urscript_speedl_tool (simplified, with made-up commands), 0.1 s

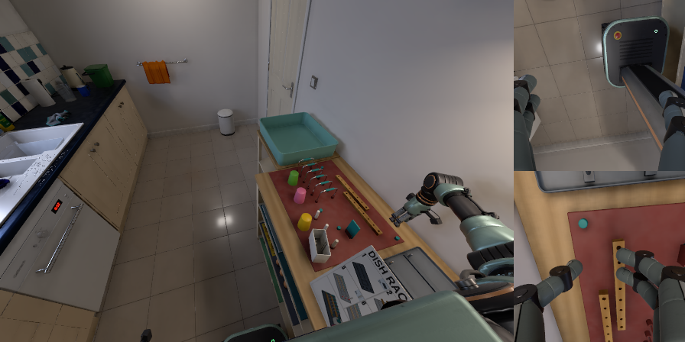R 611 672 385, 0 100 0, -97 0 -25, 36, tips 0 -27 145, 12 26 147, -12 26 147. L -275 743 -48, 5 100 -4, 100 -4 7, 126, tips 0 75 145, 12 -74 147, -12 -74 147. Base. Head -13 44. Camera 1666, 0 70 71, 100 0 0

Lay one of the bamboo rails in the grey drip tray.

right: speedl(in_tool([0.027, -0.006, -0.006, -0.01, -0.04, 0.00]), a=5)
right: rq_move(182)
right: set_thumb([0.000, 0.000, 0.000])
right: set_index([0.000, 0.000, 0.000])
right: set_middle([0.000, 0.000, 0.000])
left: speedl(in_tool([-0.024, 0.010, -0.004, 0.01, 0.03, 0.00]), a=5)
left: rq_move(0)
left: set_thumb([0.000, 0.000, 0.000])
left: set_index([0.000, 0.000, 0.000])
left: set_middle([0.000, 0.000, 0.000])
set_base([0.130, 0.021, 0.06])
set_head([0.00, 0.00])
